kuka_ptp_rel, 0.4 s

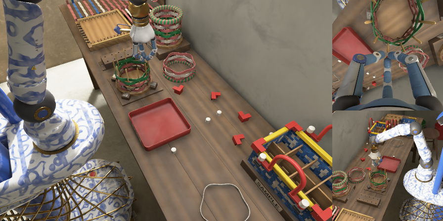R joints -15 15 -1 103 0 62 -9, 471 105 183, 0 -1 -100, 91 41 0, 7, tips 0 -15 145, 9 5 145, -8 5 145. Torso joints 476. Base. Camera 195 -593 757, 29 56 -77, 88 -48 -1

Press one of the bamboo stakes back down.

GRIP(12.8)
SET_thumb({thumb_x 0.0, thumb_y -1.0, thumb_z 1.8})
SET_index({index_x 6.2, index_y 3.6, index_z 2.8})
SET_middle({middle_x -6.4, middle_y 3.6, middle_z 2.8})
